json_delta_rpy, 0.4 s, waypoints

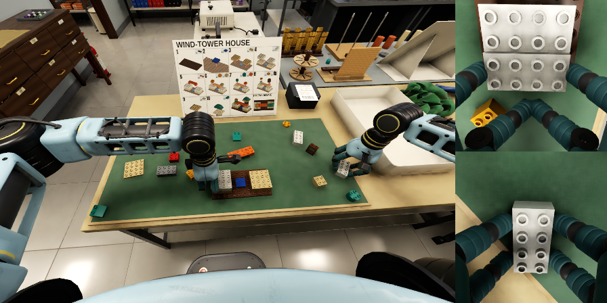R 394 -428 30, 0 0 -100, 56 83 0, 29, tips 19 -21 131, 19 24 131, -19 22 132, -19 -23 131. L 361 33 57, 2 -1 -100, -100 -2 -2, 56, tips 18 33 130, 19 -40 131, -19 -4 131, -19 5 131. Base. Head -4 54. Camera 125 -7 532, 59 -4 -81, -7 -100 0

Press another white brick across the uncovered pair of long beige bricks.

{"right": {"position": {"x": 0.3, "y": 0.0, "z": -0.1}, "grip": 0.09, "thumb": {"thumb_x": 0.1, "thumb_y": 34.6, "thumb_z": -19.3}, "index": {"index_x": 0.0, "index_y": -48.0, "index_z": -31.3}, "middle": {"middle_x": 0.0, "middle_y": -47.1, "middle_z": -33.3}, "ring": {"ring_x": 0.0, "ring_y": 46.4, "ring_z": -31.2}}, "left": {"position": {"x": 0.4, "y": 0.2, "z": -13.1}, "rotation": {"roll": -0.1, "pitch": -0.1, "yaw": 0.0}, "grip": 0.37, "thumb": {"thumb_x": 0.2, "thumb_y": -32.9, "thumb_z": -12.0}, "index": {"index_x": 0.0, "index_y": 53.3, "index_z": -23.1}, "middle": {"middle_x": 0.0, "middle_y": 42.2, "middle_z": -40.8}, "ring": {"ring_x": 0.0, "ring_y": -43.6, "ring_z": -40.0}}, "base": {"forward": 0.0, "left": 0.1, "turn_left": 0.0}}
